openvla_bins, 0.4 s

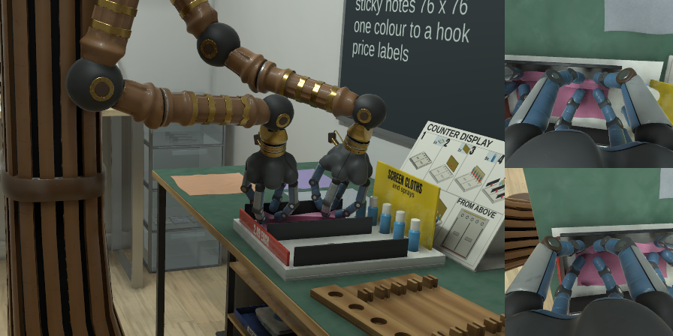R 41 106 1716, -4 82 57, 88 30 -37, 30, tips 0 -25 179, 25 0 179, 0 25 178, -25 0 179. L 198 101 1771, -27 83 49, 44 -35 83, 30, tips 0 25 179, 25 0 179, 0 -25 179, -25 0 179. Base. Camera 548, 4 -97 -23

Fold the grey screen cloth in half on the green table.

131 120 120 126 128 126 40 128 128 128 128 128 128 128 128 128 128 128 128 130 120 120 126 128 128 40 128 128 128 128 128 128 128 128 128 128 128 128 128 128 128
